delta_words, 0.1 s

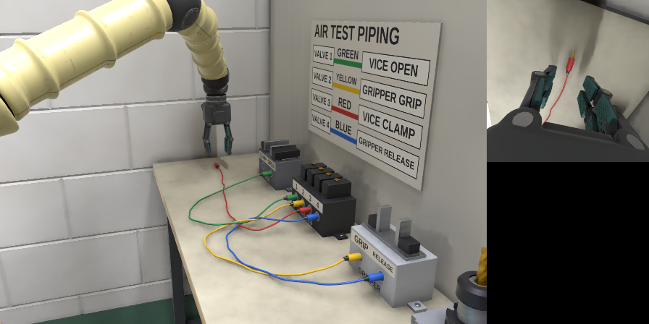R -87 406 1360, 0 100 -1, 97 0 26, 50. Base. Camera 479, 0 32 95, 100 1 0

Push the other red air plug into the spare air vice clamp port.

R down 3 B500500500
